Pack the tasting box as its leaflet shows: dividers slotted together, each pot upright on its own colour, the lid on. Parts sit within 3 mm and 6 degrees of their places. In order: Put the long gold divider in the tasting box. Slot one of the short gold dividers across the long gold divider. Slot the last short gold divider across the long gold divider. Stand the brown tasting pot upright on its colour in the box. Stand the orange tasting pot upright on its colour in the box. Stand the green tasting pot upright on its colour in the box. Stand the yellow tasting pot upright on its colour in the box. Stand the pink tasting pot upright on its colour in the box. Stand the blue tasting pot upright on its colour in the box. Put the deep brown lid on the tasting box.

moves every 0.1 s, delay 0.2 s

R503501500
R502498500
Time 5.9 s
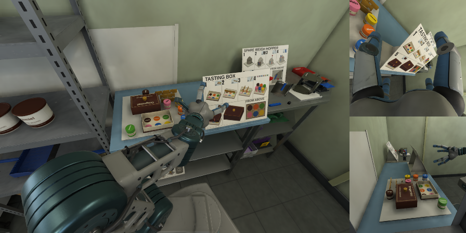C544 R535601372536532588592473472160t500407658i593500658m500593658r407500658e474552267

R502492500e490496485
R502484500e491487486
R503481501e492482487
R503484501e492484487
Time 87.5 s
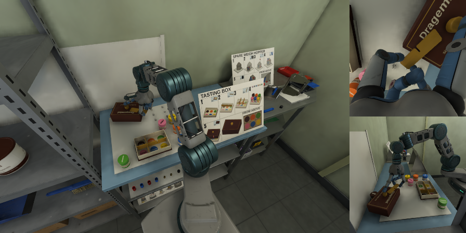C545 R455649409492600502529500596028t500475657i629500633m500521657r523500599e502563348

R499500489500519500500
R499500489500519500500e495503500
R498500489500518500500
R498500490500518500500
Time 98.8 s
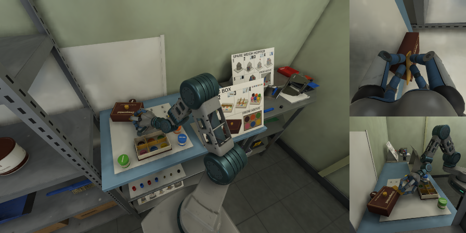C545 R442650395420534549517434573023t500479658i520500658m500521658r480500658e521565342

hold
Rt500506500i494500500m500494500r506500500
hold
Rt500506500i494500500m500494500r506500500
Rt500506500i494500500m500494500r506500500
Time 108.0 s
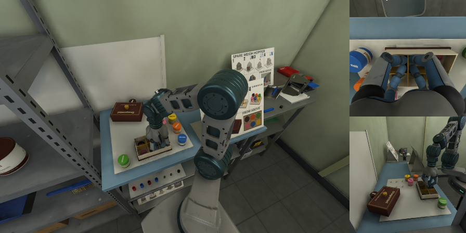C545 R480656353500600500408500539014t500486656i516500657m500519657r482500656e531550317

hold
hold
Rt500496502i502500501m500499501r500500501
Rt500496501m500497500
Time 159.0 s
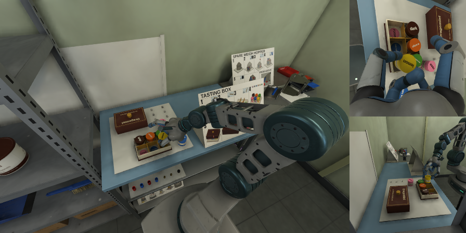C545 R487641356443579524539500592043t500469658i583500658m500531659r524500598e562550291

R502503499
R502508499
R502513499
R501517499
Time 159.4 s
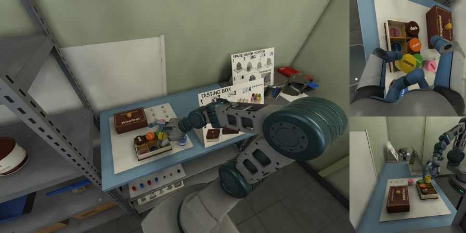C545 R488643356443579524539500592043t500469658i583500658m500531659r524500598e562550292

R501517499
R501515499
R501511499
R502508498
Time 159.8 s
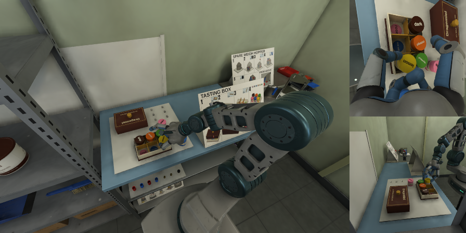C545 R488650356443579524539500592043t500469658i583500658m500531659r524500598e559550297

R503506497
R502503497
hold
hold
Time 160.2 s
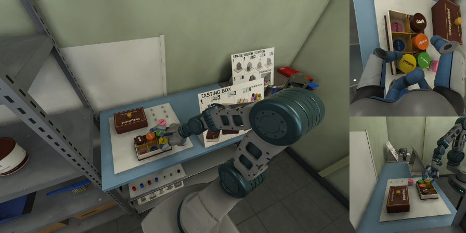C545 R488651356443579524539500592043t500469658i583500658m500531659r524500598e558550298

hold
hold
R502503497
R503503496
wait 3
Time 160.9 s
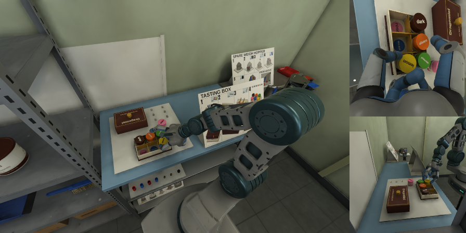C545 R488652356443579524539500592043t500469658i583500658m500531659r524500598e558550298

Rt500490500m500507500
Rt500490499m500506499
hold
Rt500494500m500506500
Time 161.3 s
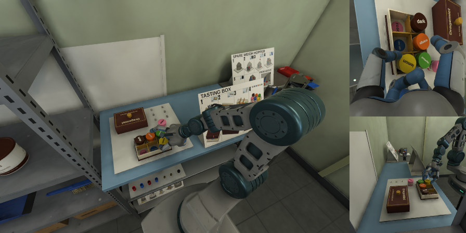C545 R488652356443579524539500592053t500462657i583500658m500534658r524500598e558550298

Rt500499500m500503500
Rt500502501
Rt500503500
hold
Rt500501500m500500499
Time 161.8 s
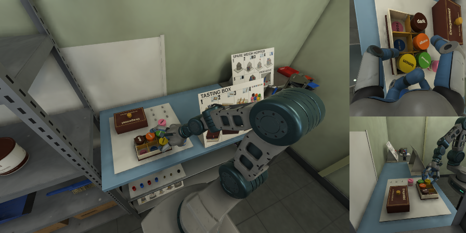C545 R488652356443579524539500592060t500460658i583500658m500539658r524500598e558550298

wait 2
R501494497
R501486500
R499482513500504500500
R496483530501508500500
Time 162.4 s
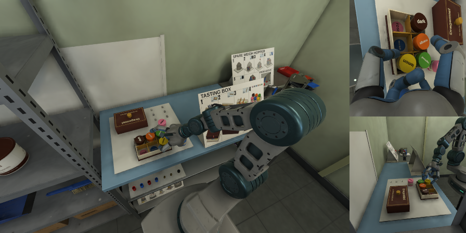C545 R488650355443579524539500592059t500461658i583500658m500539657r524500598e559550296

R494488539500512500500
R494491541500515500500
R494492540501516500500e484504526
R494493538501515501500
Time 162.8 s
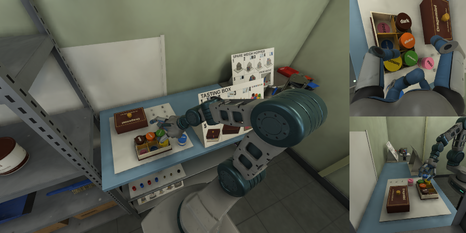C545 R486644368447579531551500586059t500461658i583500658m500539657r524500598e556550301

R496495533501513501500
R496498531501510500500
R497504523501507500500
R500507513501505500500
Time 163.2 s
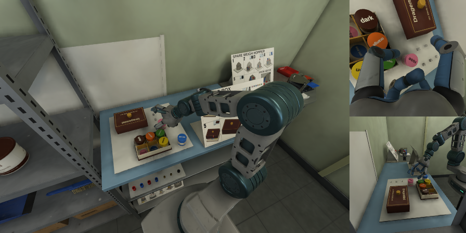C545 R484641385455579541567500574059t500461658i583500658m500539657r524500598e551551308

R500505505
hold
R501501499
hold
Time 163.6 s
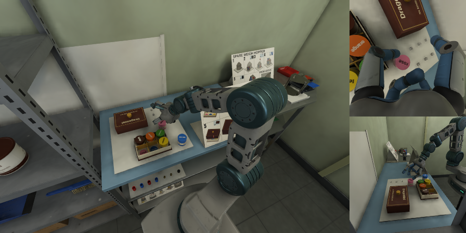C545 R483643390457579544572500570059t500461658i583500658m500539657r524500598e549551311

hold
hold
R501500499
R500499500
hold
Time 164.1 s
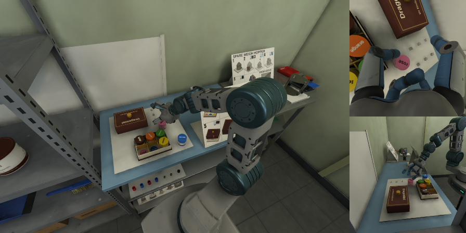C545 R483643390457579544572500570059t500461658i583500658m500539657r524500598e549551311

hold
hold
R501507499
R501513499
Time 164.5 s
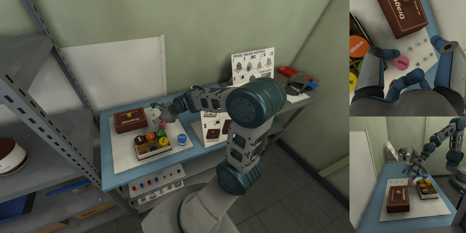C545 R483643390457579544572500570059t500461658i583500658m500539657r524500598e549551311

R501518499
R501519499
R501517499
R501514499
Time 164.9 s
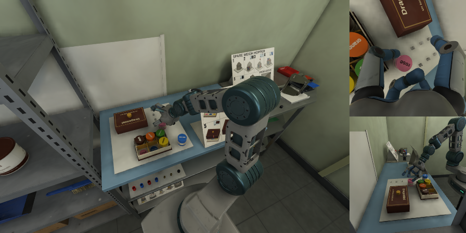C545 R483649390457579544572500570059t500461658i583500658m500539657r524500598e546552314

hold
hold
R501500499
hold
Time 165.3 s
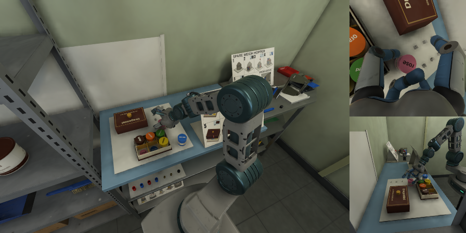C545 R483653390457579544572500570059t500461658i583500658m500539657r524500598e545553316

Rt500508500m500495501
hold
Rt500507500m500494501
Rm500493500
Rm500493499
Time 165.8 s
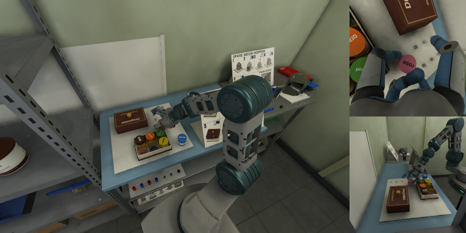C545 R483653390457579544572500570047t500468658i583500658m500534658r524500598e545553316

Rt500502499m500491498
Rt500504499m500490497
Rt500505498m500489497
Rt500507498m500488496
Rt500508497
Rt500510497
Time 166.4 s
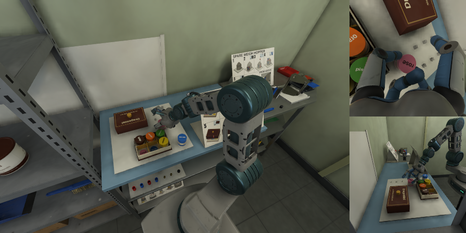C545 R483653390457579544572500570043t500469658i583500658m500531658r524500598e545553316

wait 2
R501493499
R501484498
R499475495500499500500
R497469491500497500500
R492468481499494500500
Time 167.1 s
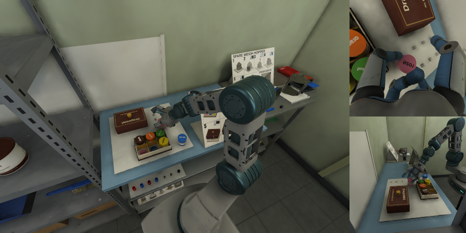C545 R483648390457579544571499570043t500469658i583500658m500531659r524500598e547552313

R487471470500492501500
R482481460500490501500
R479493454500488500500
R478499452500487500500
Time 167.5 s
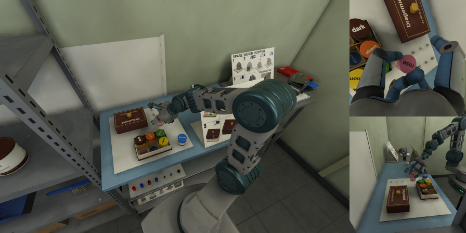C545 R478636381453578540565500576043t500469658i583500658m500532659r524500598e553550303

R478500452500487500500
R479501453499488500500
R479503455499490500500e493499504
R482507462500492500500
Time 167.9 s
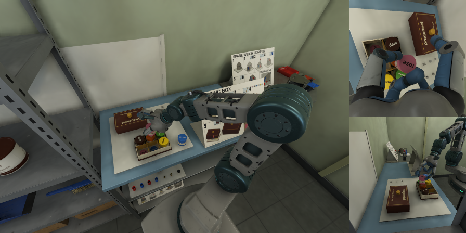C545 R469635360446579531550500587043t500469658i583500658m500532659r524500598e557550300

R487511469500494500500
R493515482499496500500
R498516493
R502510499500499501500
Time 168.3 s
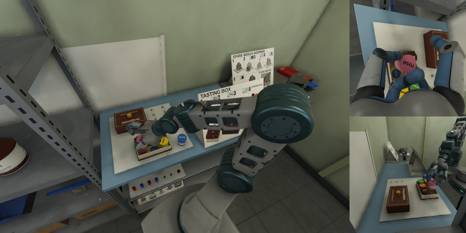C545 R462638346444579525540500592043t500469658i583500658m500532659r524500598e556550302

hold
hold
hold
hold
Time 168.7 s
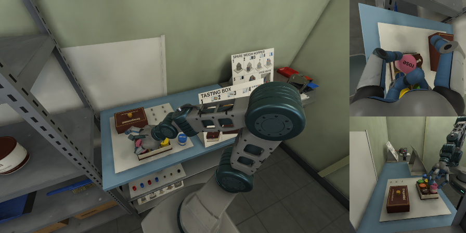C545 R462642346443579524539500592043t500469658i583500658m500532659r524500598e555550303

hold
R501503499
R501508499
R501513498
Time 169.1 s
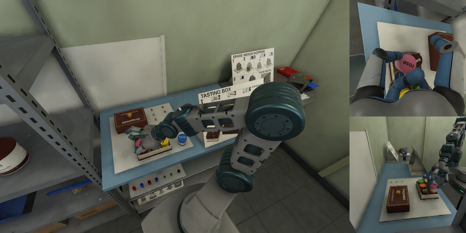C545 R461642346443579524539500592043t500469658i583500658m500532659r524500598e554550302

R501516497
R502517498
R502515499
R502512499e485504506
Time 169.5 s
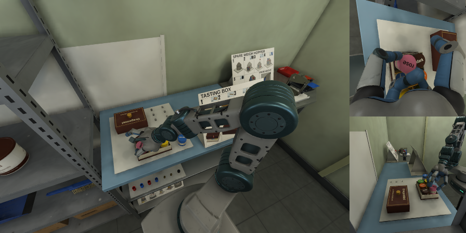C545 R461648345443579524539500592043t500469658i583500658m500532659r524500598e550550305

R501508499e487504504
R501504498
hold
hold
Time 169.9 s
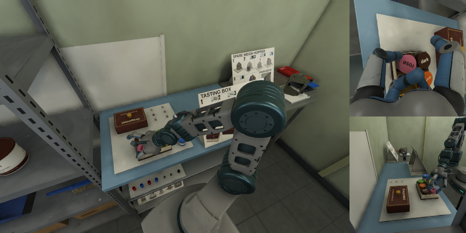C545 R461652346443579524539500592043t500469658i583500658m500532659r524500598e547551305

hold
Rt500489500m500507500
Rt500490499m500506499
Rt500491498m500505499
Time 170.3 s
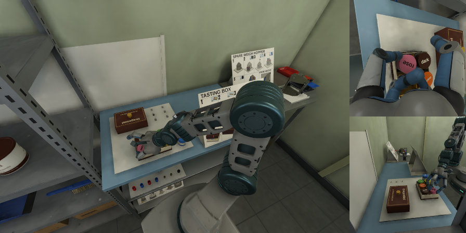C545 R461652346443579524539500592045t500468658i583500658m500532658r524500598e547551305

Rt500495500m500507500
Rt500500501m500510501
Rm500504501
Rt500503500m500500501
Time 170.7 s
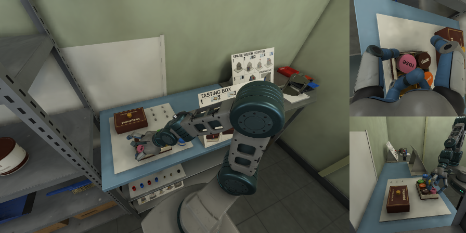C545 R461652345443579524539500592062t500458657i583500658m500539658r524500598e547551304

Rm500497500
Rt500501500m500495499
Rm500497499
Rm500500499
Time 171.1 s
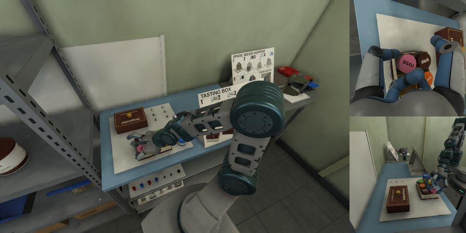C545 R461652345443579524539500592058t500461657i583500658m500538658r524500598e547551304

hold
R501499499m500502500
R501493499
R501486499
R502487499
R505491500500500499500
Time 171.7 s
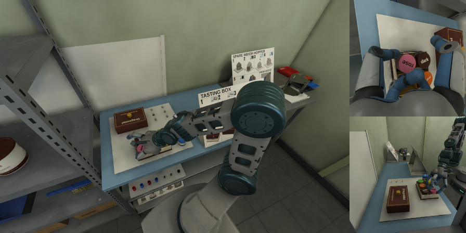C545 R461650345443579524539500592058t500461657i583500658m500538657r524500598e549550303

R518491505499502498500
R532489509498504496500
R544490512496505494500
R547492514495506492500
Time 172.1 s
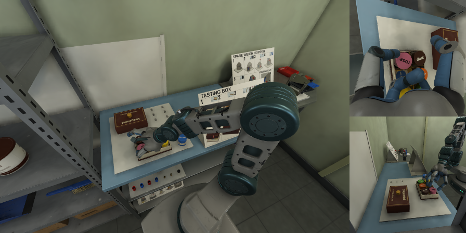C545 R467645347445580524541500591059t500461657i583500658m500538657r524500598e556550299

R549494516495507491500
R550496516495508491500
R550497516495508491500
R548497516495507491500
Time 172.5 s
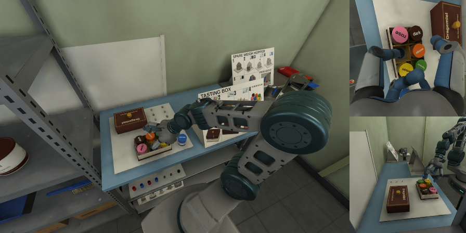C545 R486642354457587523549501587059t500461657i583500658m500539657r524500598e563550292

R543498514496506492500
R537501512497505494500
R527505508498503496500
R517508505499502498500
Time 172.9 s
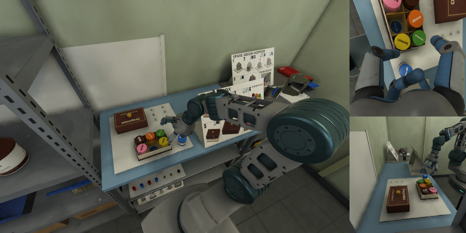C545 R506640360469593521557500582059t500461657i583500658m500539657r524500598e563550289

R509507502
hold
R501501499500500499500
hold
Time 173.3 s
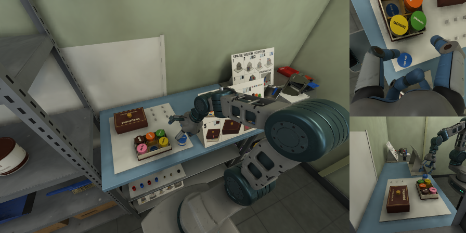C545 R512643362472594520559500581059t500461657i583500658m500539657r524500598e563550290

hold
R501506499
R501513499
R501518499
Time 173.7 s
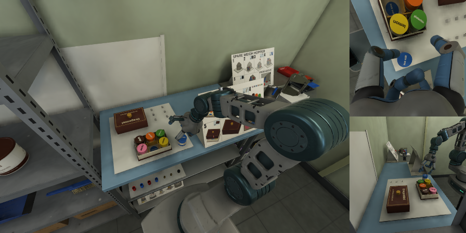C545 R512643363473594520559500581059t500461657i583500658m500539657r524500598e562550291

R501520499
R501517499
R501514499
R501508499
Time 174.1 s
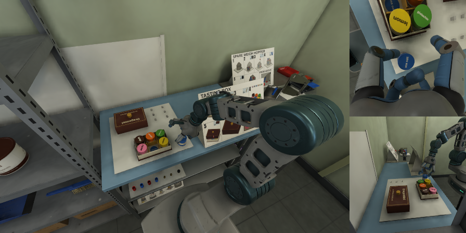C545 R512650363473594520559500581059t500461657i583500658m500539657r524500598e560550295

hold
hold
hold
Rt500509500m500494501
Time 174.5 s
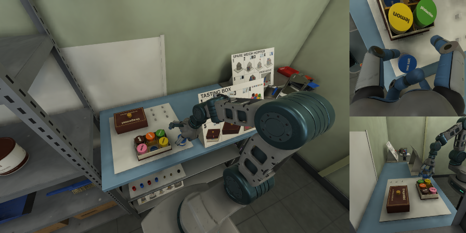C545 R512653363473594520559500581059t500461657i583500658m500539657r524500598e560550296

hold
Rt500507500m500494500
Rm500493499
Rt500502500m500491499
Rt500503499m500491498
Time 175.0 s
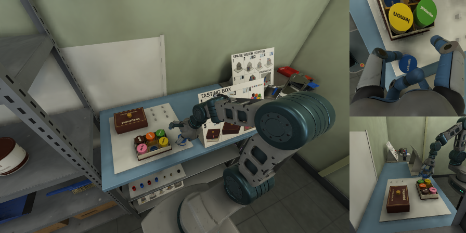C545 R512653363473594520559500581046t500468658i583500658m500533658r524500598e560550296

Rt500504499m500490498
Rt500506498m500489496
Rt500507497m500488496
Rt500508497
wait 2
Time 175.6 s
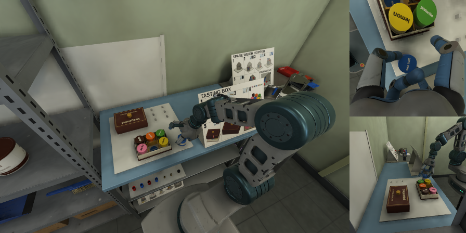C545 R512653363473594520559500581043t500468658i583500658m500531659r524500598e560550296

R501492499
R500483499
R497474498
R491469496500498500500
R479467492500495500500
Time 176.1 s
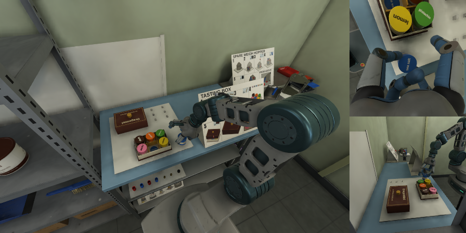C545 R512648363473594520559500581043t500469658i583500658m500531659r524500598e562550292

R468470489500493500500
R458480487500492500500
R452490485500492500500
R450499484499491500500
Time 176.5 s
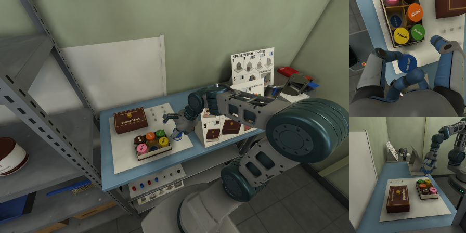C545 R501635359471594518553499585043t500469658i583500658m500531659r524500598e563550292

R453504484500492501500
R461510486500494501500
R471514488500495501500
R483517493
